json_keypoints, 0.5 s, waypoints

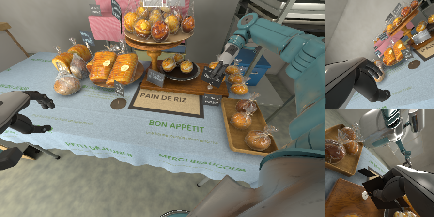R 485 -512 91, 17 22 -96, -30 94 16, 0, tips 15 40 124, 21 53 125, 4 50 125. L 587 97 151, 39 -18 -91, -82 39 -42, 47, tips 15 -16 124, 21 -78 125, 4 -78 125. Camera 238 -45 417, 53 -38 -76, -58 -82 0
{"right": {"points": [464.8, -537.6, 206.4, 487.9, -520.9, 89.4, 481.8, -502.2, 92.6], "thumb": [15.2, 39.7, 123.9], "index": [21.1, 52.6, 125.2], "middle": [4.2, 50.3, 125.2]}, "left": {"points": [540.7, 118.6, 259.6, 559.6, 109.9, 136.8, 614.1, 84.2, 165.1], "thumb": [14.8, -16.2, 124.2], "index": [20.9, -77.8, 125.0], "middle": [4.1, -77.9, 125.2]}}

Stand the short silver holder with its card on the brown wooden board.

{"right": {"points": [464.9, -538.3, 201.9, 487.9, -521.3, 85.0, 481.8, -502.5, 88.2], "thumb": [14.4, 46.9, 121.6], "index": [20.4, 47.9, 122.9], "middle": [4.0, 46.4, 123.2]}, "left": {"points": [540.8, 118.4, 259.3, 559.6, 109.8, 136.4, 614.4, 84.0, 164.9], "thumb": [14.9, -15.9, 124.2], "index": [20.9, -77.2, 125.0], "middle": [4.1, -77.2, 125.2]}}
